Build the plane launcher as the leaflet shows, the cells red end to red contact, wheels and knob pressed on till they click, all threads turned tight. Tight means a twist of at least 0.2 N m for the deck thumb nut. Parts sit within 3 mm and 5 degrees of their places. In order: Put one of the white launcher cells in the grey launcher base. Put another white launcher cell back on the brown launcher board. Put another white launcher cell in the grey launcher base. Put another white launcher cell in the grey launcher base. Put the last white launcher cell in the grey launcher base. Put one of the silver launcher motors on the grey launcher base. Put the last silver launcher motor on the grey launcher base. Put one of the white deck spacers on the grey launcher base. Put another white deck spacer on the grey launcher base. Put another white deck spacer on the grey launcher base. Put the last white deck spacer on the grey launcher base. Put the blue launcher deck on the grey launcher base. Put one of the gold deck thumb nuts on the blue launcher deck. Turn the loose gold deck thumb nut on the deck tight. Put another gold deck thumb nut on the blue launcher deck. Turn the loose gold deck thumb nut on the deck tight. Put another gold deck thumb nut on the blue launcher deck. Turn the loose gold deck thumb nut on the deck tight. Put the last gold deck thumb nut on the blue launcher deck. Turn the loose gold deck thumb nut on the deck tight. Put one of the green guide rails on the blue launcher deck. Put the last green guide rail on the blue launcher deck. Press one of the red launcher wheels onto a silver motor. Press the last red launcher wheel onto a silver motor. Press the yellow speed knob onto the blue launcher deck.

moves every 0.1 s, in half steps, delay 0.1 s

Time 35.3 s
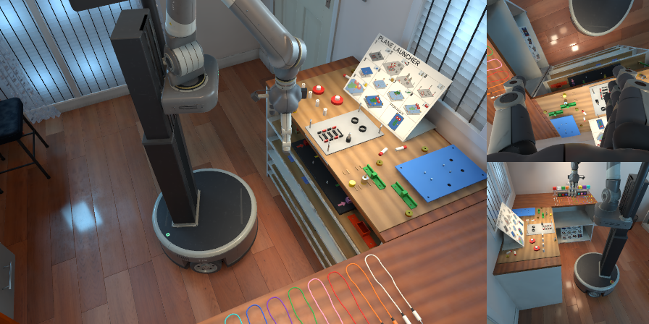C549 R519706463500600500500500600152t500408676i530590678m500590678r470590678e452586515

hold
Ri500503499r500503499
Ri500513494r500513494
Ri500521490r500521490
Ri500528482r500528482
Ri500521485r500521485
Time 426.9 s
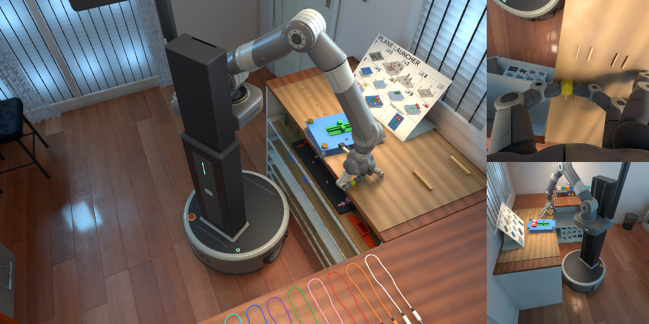C549 R589786462499600500587500550017t500477657i530618662m500517659r470619662e536642499

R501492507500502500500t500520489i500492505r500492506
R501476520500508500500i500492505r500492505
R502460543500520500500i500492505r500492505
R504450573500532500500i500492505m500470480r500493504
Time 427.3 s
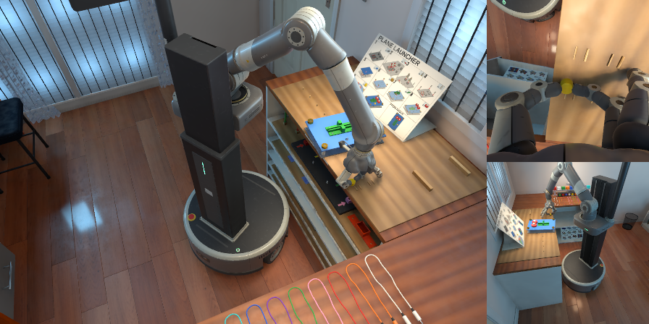C549 R589783464500600500588500548016t500478658i530608669m500517660r470610668e535640500

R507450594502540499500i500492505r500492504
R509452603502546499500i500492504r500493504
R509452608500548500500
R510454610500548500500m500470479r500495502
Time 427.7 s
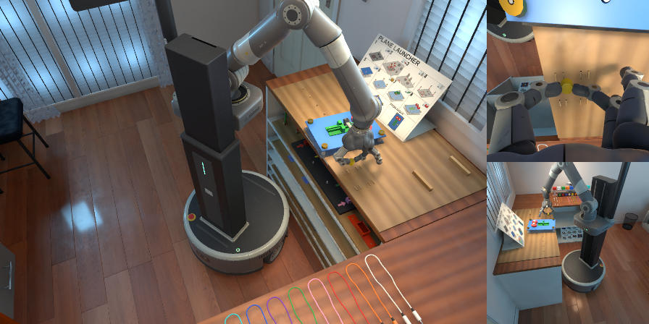C549 R591772483501600501598499519016t500478658i530600674m500517660r470601674e532630515

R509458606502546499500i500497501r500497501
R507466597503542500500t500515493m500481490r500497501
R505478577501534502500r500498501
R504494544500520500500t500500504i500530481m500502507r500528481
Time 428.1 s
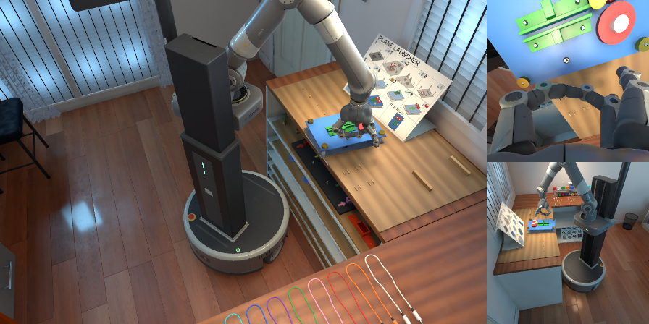C549 R592763506502600500599498484000t500486654i530595676m500504653r470596676e527623532

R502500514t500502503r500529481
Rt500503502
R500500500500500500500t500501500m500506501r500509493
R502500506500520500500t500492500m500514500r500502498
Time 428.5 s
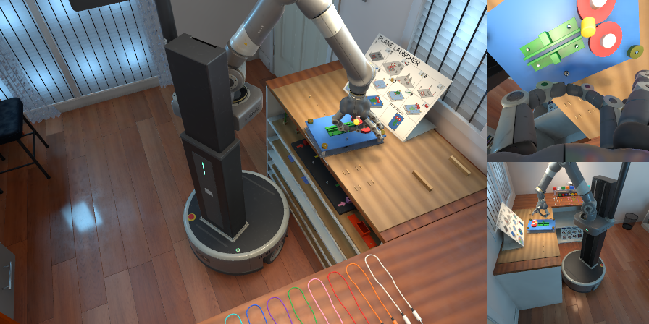C549 R593762512502600500597498475000t500486658i530622659m500506660r470622659e526622535

R506496510500546500500t500484500m500520500r500501499
R510496515500560500500t500485501
R511498516500566500500
R510498515500568500500t500495500
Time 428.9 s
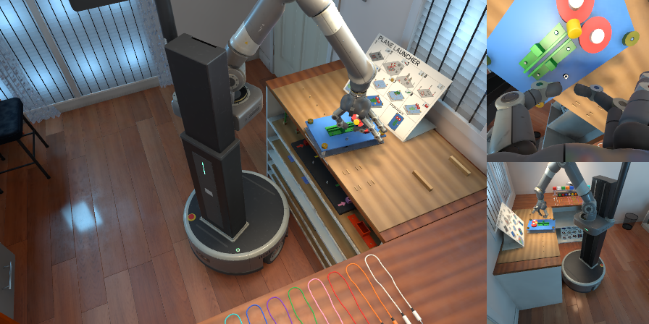C549 R594761514502600499585498448024t500475659i530625657m500523660r470625657e527622539

R510498515500568500500t500498499
R511500516500566500500
R511500516500566500500
R509500516500566500500
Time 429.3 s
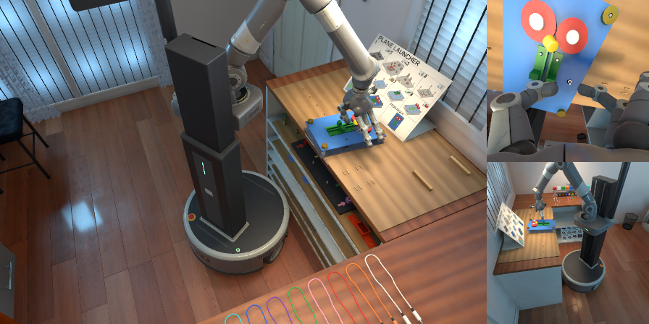C549 R597761517501600498547498412033t500471658i530625657m500527660r470625657e530624546

R510500515500566500500
R511500516500568500500
R510500515500568500500
R510502515498566501500
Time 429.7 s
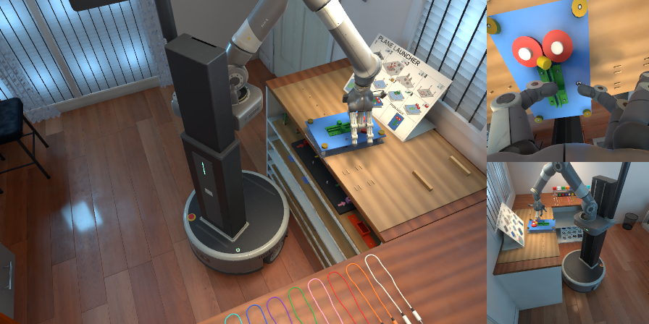C549 R599761521500600498496498400033t500471658i530625657m500527660r470625657e532626554

R511500516500566500500
R511502516500568500500
R510502515500568500500
R509500516500566500500
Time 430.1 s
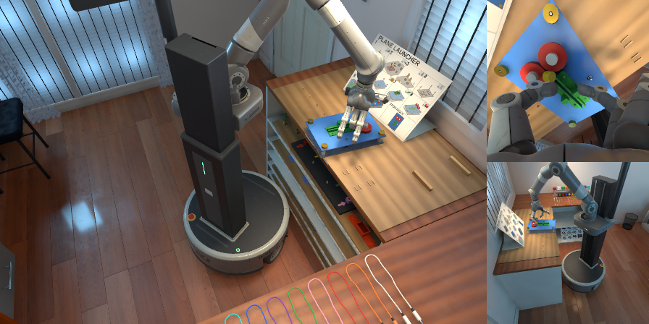C549 R601761525499600498446498416033t500471658i530625657m500527660r470625657e534630562

R509500516500566500500e506516529
R510502515500568500500
R510504515500566500500
R511504516500560500500
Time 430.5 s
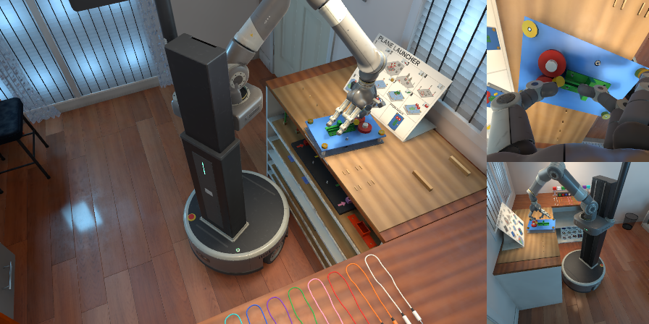C549 R603762528498600499411498455033t500471658i530625657m500527660r470625657e536634569

R509506516500554500500
R505508512500536500500
R501508507
R498508504
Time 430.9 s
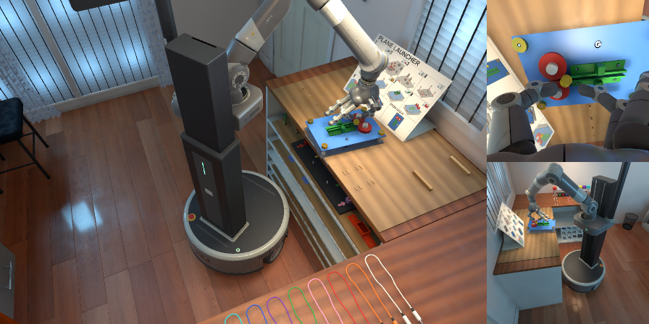C549 R605763532498600500400498493033t500471658i530625657m500527660r470625657e538639576

R498506504
R500504503
R498504501
R500502500
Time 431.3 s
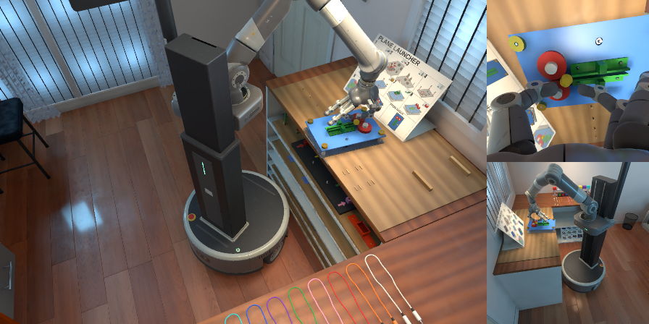C549 R605764532498600500400498493033t500471658i530625657m500527660r470625657e538640577

hold
hold
R501510502500508500500
R501520502500514500500
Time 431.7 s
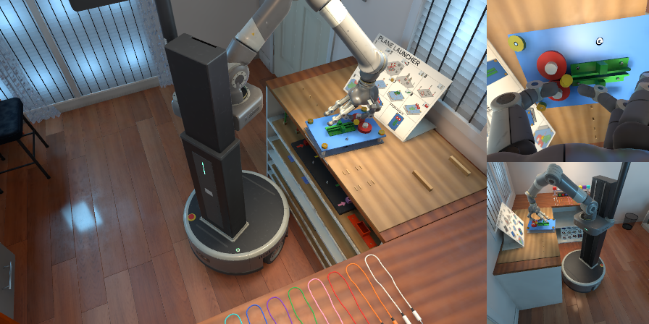C549 R605765532498600500400498494033t500471658i530625657m500527660r470625657e538640577

R501524502
R500524500
R500516500
R500510500
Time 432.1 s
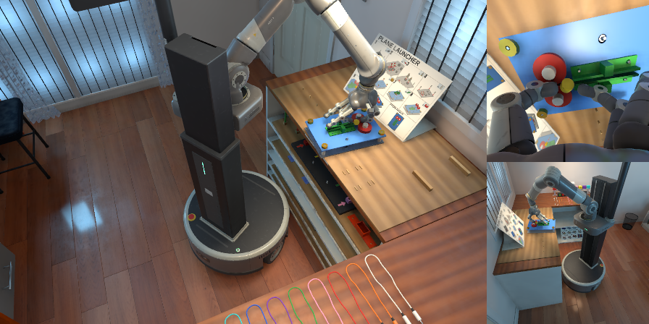C549 R606770533498600500400498499033t500471658i530625657m500527660r470625657e541643578

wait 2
Rm500500501
hold
Rt500505500m500497501
Rm500496501
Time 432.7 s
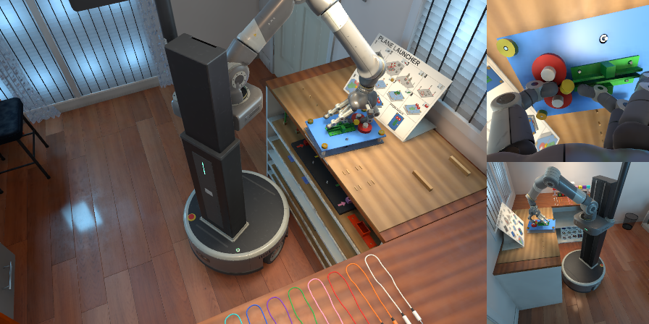C549 R606771533498600500400498499033t500471658i530625657m500527659r470625657e541644578

Rm500495500
Rt500503500m500495500
Rt500503500m500495500
Rm500496501
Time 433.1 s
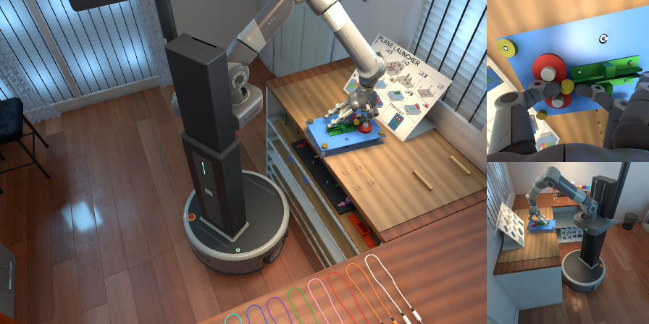C549 R606771533498600500400498499023t500475658i530625657m500522660r470625657e541644578

Rt500503500m500496501
Rt500499500m500499500
Rt500501498i500497502m500497498r500496504
Rt500502498i500493506m500496498r500493506
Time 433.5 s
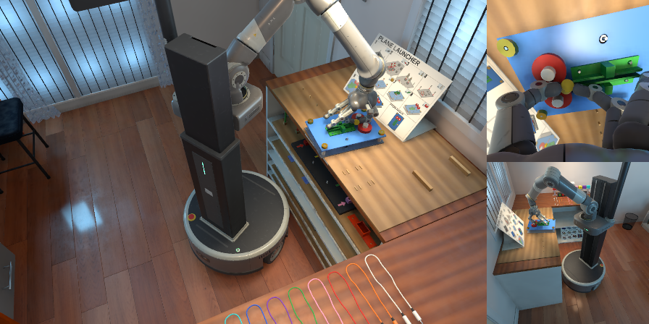C549 R606771533498600500400498499018t500477658i530625657m500519660r470625657e541643578

Ri500493506m500497498r500493506
Ri500492506m500498500r500492506
Rt500502500i500492506r500492506
hold
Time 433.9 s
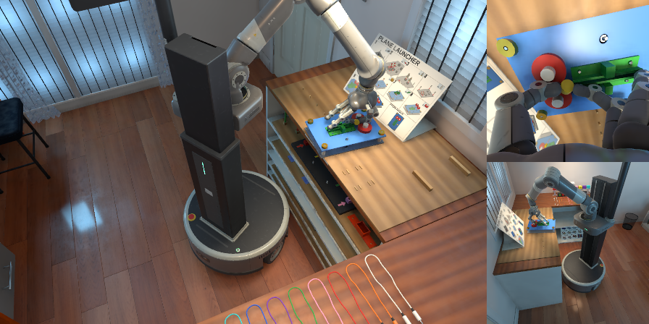C549 R606771533498600500400498499018t500477657i530618662m500518659r470618663e541644578

Ri500493505m500497499r500494504
R502496499t500502499i500493505r500496503
R502490499499500498500t500503499i500492505m500496498r500495503
R500484500i500492505m500495498r500494503
